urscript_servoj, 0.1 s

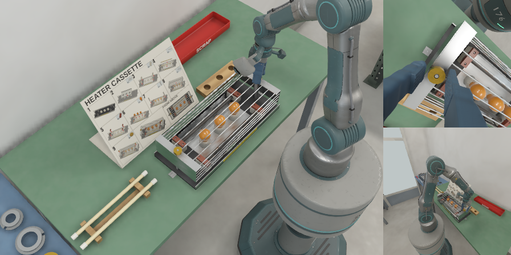R joints 16 13 126 7 45 -43, 409 -88 130, -5 11 -99, -36 92 12, 38. Torso joints 173. Base. Camera -171 858 1347, 41 -41 -82, -72 -69 -2
servoj([0.2862, 0.2282, 2.2029, 0.1261, 0.7879, -0.7550])
rq_move(147)
set_torso([0.173])
set_base([0.000, 0.000, 0.0000])

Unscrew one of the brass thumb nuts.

servoj([0.2966, 0.2141, 2.2211, 0.1833, 0.7276, -0.2707])
set_base([0.000, 0.000, -0.0001])
